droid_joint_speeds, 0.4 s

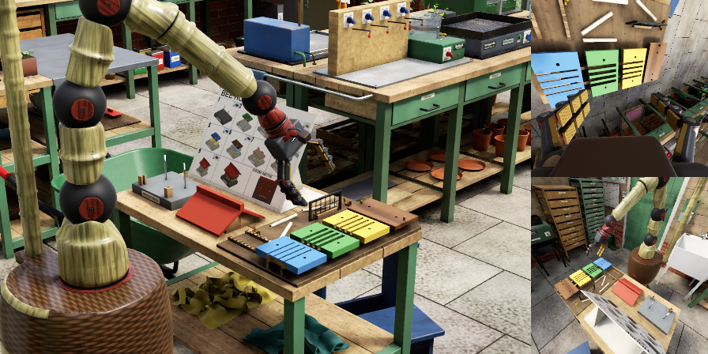R joints 22 0 7 124 0 17 -115, 545 -210 196, 48 -20 -85, 87 10 48, 120. Torso joints 125. Base. Camera -760 -1544 952, 60 71 -37, 76 -65 -1

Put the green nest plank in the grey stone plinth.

[0.00, 0.00, 0.00, 0.00, 0.00, 0.01, 0.00, 0.09, -0.079, 0.000, 0.000, 0.000]
